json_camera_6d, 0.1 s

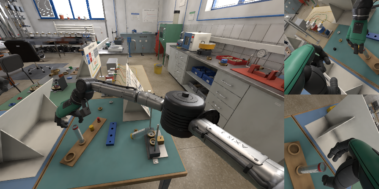R -314 128 490, -14 69 71, -93 17 -34, 41, tips 15 19 124, 24 75 125, 6 75 125, -10 40 66, -21 39 60. L -454 17 319, 0 84 55, -38 51 -78, 20, tips 16 -22 107, 17 -71 108, 6 -43 74, -10 -40 66, -21 -39 59. Base. Head -8 29. Camera 539, 1 -84 -54
{"right": {"position": [-0.314, 0.128, 0.490], "rotation": [0.351, 0.703, -0.618, -0.927, 0.166, -0.338], "gripper": 0.041, "thumb": [0.015, 0.019, 0.124], "index": [0.024, 0.075, 0.125], "middle": [0.006, 0.075, 0.125], "ring": [-0.010, 0.040, 0.066], "little": [-0.021, 0.039, 0.060]}, "left": {"position": [-0.454, 0.017, 0.319], "rotation": [0.927, 0.210, -0.311, -0.375, 0.508, -0.775], "gripper": 0.020, "thumb": [0.016, -0.022, 0.107], "index": [0.017, -0.071, 0.108], "middle": [0.006, -0.043, 0.074], "ring": [-0.010, -0.040, 0.066], "little": [-0.021, -0.039, 0.059]}, "base": [0.000, 0.000, 0.000], "head": [-0.141, 0.508]}

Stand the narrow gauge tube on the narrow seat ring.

{"right": {"position": [-0.316, 0.135, 0.495], "rotation": [0.343, 0.710, -0.615, -0.930, 0.164, -0.329], "gripper": 0.039, "thumb": [0.015, 0.020, 0.124], "index": [0.024, 0.073, 0.125], "middle": [0.006, 0.073, 0.125], "ring": [-0.010, 0.040, 0.066], "little": [-0.021, 0.039, 0.060]}, "left": {"position": [-0.454, 0.017, 0.319], "rotation": [0.927, 0.209, -0.311, -0.375, 0.508, -0.775], "gripper": 0.020, "thumb": [0.016, -0.023, 0.107], "index": [0.017, -0.071, 0.108], "middle": [0.006, -0.043, 0.074], "ring": [-0.010, -0.040, 0.066], "little": [-0.022, -0.039, 0.059]}, "base": [0.000, 0.000, 0.000], "head": [-0.141, 0.508]}
